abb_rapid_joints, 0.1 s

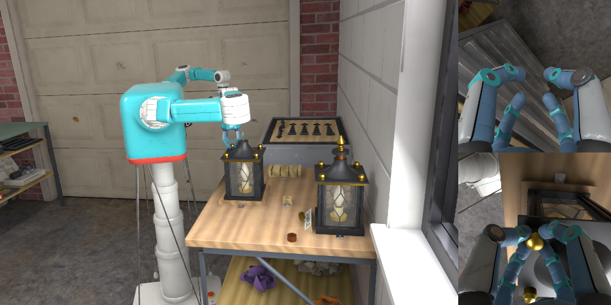R joints 82 53 -68 130 -86 90 -27, 321 -150 206, 0 0 -100, 51 -86 0, 14, tips 0 -14 122, 15 0 122, 0 14 122, -13 0 122. L joints 66 94 -57 128 -78 88 -139, 340 370 236, 0 1 -100, -98 17 0, 33, tips 0 23 123, 23 0 123, 0 -23 123, -23 0 123. Torso joints 525. Base. Camera 170 -1642 645, 9 95 -30, 99 -11 -6
T_ROB_R: MoveAbsJ [81.6,53.1,-68.4,129.9,-85.8,89.8,-27.1], vmax, fine, tool0;
T_ROB_R: g_MoveTo 14.5;
T_ROB_R: Set_thumb [0.0,-14.2,122.1];
T_ROB_R: Set_index [15.0,0.0,122.2];
T_ROB_R: Set_middle [0.0,13.7,122.3];
T_ROB_R: Set_ring [-13.1,0.0,122.0];
T_ROB_L: MoveAbsJ [65.8,93.9,-57.2,127.8,-78.3,87.7,-139.4], vmax, fine, tool0;
T_ROB_L: g_MoveTo 32.9;
T_ROB_L: Set_thumb [0.0,23.1,123.3];
T_ROB_L: Set_index [22.7,0.0,122.8];
T_ROB_L: Set_middle [0.0,-23.2,123.0];
T_ROB_L: Set_ring [-23.3,0.0,122.9];
Set_torso [525.2];
Set_base [0.0,0.0,0.0];

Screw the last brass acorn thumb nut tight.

T_ROB_R: MoveAbsJ [83.1,53.4,-69.6,129.6,-85.1,88.7,1.1], vmax, fine, tool0;
T_ROB_R: g_MoveTo 0.0;
T_ROB_R: Set_thumb [0.0,11.7,103.2];
T_ROB_R: Set_index [-20.9,0.0,92.3];
T_ROB_R: Set_middle [0.0,-22.3,92.4];
T_ROB_R: Set_ring [20.9,0.0,92.1];
T_ROB_L: MoveAbsJ [65.8,93.8,-57.2,127.8,-78.3,87.7,-139.5], vmax, fine, tool0;
T_ROB_L: g_MoveTo 33.0;
T_ROB_L: Set_index [23.4,0.0,122.5];
T_ROB_L: Set_middle [0.0,-23.4,122.9];
T_ROB_L: Set_ring [-23.8,0.0,122.6];
Set_base [-0.1,0.0,0.0];
